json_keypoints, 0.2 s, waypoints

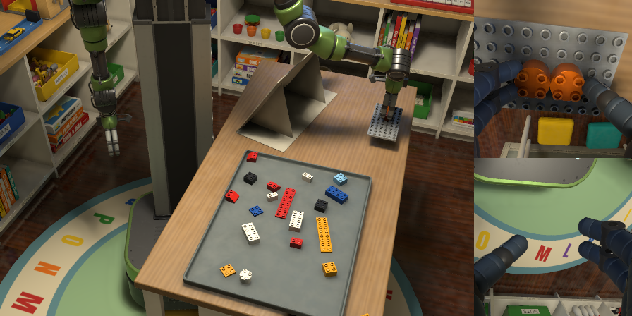R -79 -253 626, 38 8 -92, 90 19 39, 45, tips 0 -32 145, 12 30 147, -12 30 147. L 15 733 859, 0 0 -100, -93 38 0, 53, tips 0 35 144, 12 -35 146, -12 -36 146. Base. Camera 1564 119 1989, -76 4 -65, 5 100 1
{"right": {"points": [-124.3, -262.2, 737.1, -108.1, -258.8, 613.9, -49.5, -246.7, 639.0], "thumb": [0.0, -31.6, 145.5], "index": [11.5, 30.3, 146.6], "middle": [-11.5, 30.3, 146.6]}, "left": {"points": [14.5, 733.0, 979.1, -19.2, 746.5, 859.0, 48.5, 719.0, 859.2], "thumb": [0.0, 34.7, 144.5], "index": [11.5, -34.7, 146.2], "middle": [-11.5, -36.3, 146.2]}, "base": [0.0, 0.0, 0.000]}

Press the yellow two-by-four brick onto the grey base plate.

{"right": {"points": [-124.1, -260.9, 737.6, -108.2, -257.8, 614.3, -49.1, -245.6, 639.5], "thumb": [0.0, -32.5, 145.2], "index": [11.5, 30.7, 146.7], "middle": [-11.5, 30.7, 146.7]}, "left": {"points": [14.9, 734.8, 978.1, -11.9, 745.2, 858.1, 41.9, 723.4, 858.2], "thumb": [0.0, 5.7, 136.5], "index": [11.5, -10.7, 140.3], "middle": [-11.5, -9.4, 139.2]}}
